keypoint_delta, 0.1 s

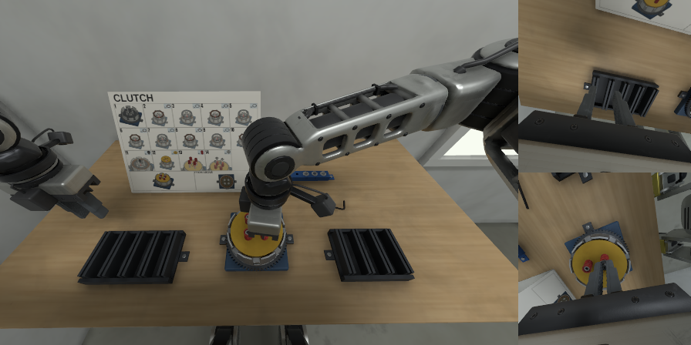R 13 342 163, 0 100 0, -14 0 -99, 8. L -360 328 191, 0 100 0, 100 0 0, 30. Base. Head 0 47. Camera 1311, 0 73 68, 100 0 0

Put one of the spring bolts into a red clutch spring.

R500501501498501491501501507 L500500500 B500500500
